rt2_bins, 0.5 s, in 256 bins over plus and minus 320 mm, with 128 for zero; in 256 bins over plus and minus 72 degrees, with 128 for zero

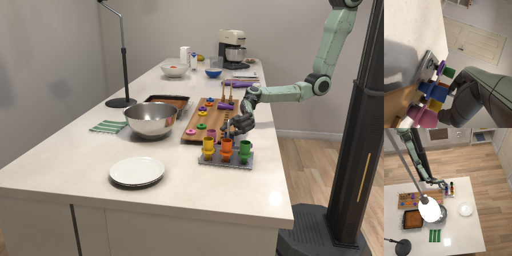R 544 402 106, 74 59 -31, -62 78 2, 28, tips 20 21 149, 20 84 149, 8 52 88, -13 48 79. Base. Camera 493 1556 588, 16 -91 -38, -98 -18 0

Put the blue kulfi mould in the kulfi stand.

0 128 128 128 128 128 128 164 128 128 128 128 134 128 128 128 128 128 128 128 128 128 128
